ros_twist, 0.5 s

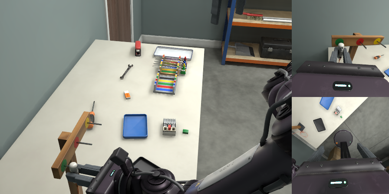R 373 48 1359, 0 0 -100, 0 -100 0, 110. L 346 604 1130, 88 41 -21, 43 -90 1, 17. Camera -90 779 1657, 61 -54 -58, -67 -75 0

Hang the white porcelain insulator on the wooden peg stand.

right_twist: {linear: {x: 0.000, y: 0.000, z: 0.000}, angular: {x: 0.00, y: 0.00, z: 0.00}}
right_gripper: {position: 0.110}
left_twist: {linear: {x: -0.047, y: -0.052, z: 0.000}, angular: {x: 0.00, y: 0.00, z: 0.00}}
left_gripper: {position: 0.000}
